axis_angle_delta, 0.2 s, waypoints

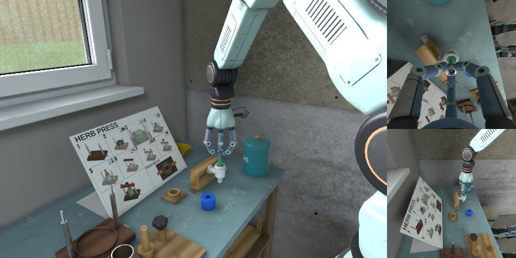R 446 -163 133, -1 1 -100, -66 75 1, 16, tips 0 -16 146, 13 7 146, -14 7 146. Base. Camera -55 407 495, 69 -63 -35, -68 -74 -2

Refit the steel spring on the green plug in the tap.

position: 0.0 0.0 -0.6; rotation: -0.32 -0.94 -0.14 0.1; gripper: 0.1; thumb: 0.0 0.8 -0.3; index: -1.0 -0.7 -0.6; middle: 1.0 -0.6 -0.5
